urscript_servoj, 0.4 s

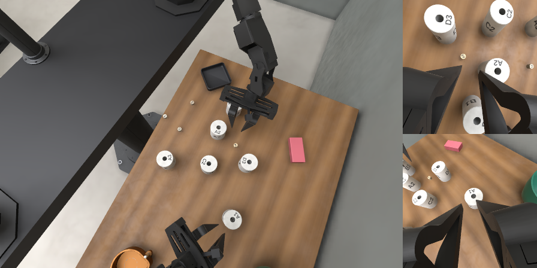R joints 24 40 76 44 40 107, 578 -141 131, 26 61 -75, 93 -37 2, 22. L joints 31 37 85 29 46 111, 486 137 81, 5 -43 -90, -99 -15 2, 27. Camera 521 -93 676, -18 24 -95, 84 54 -3
servoj([0.4159, 0.6917, 1.3258, 0.7671, 0.7040, 1.8667]) # right
rq_move(170) # right
servoj([0.5330, 0.6460, 1.4835, 0.5097, 0.7961, 1.9398]) # left
rq_move(149) # left

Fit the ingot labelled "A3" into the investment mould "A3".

servoj([0.4013, 0.6789, 1.3449, 0.8179, 0.7183, 1.8221]) # right
servoj([0.6196, 0.8601, 1.1469, 0.2470, 0.9683, 2.1790]) # left
